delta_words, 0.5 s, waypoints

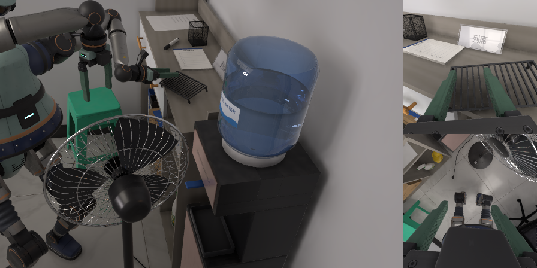R -246 607 957, 0 100 0, -51 0 -86, 80. L -55 789 1427, 78 24 59, 62 -14 -77, 50. Camera 1768, 6 61 79, 100 -9 0

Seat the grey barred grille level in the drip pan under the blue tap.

R right 0 L right 9 down 32 away 4 tipaway 0
